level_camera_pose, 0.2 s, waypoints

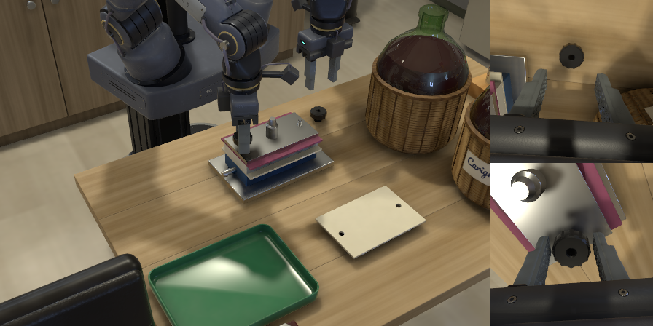R -6 733 935, 0 100 0, 10 0 -100, 44. L 163 727 1134, 0 100 0, 85 0 52, 50. Camera 835, 0 65 76, 100 0 0
R499683484500600500510500400044 L541682534500600500585500552050

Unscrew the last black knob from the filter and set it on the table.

R499683484500600500463500407044 L541682533
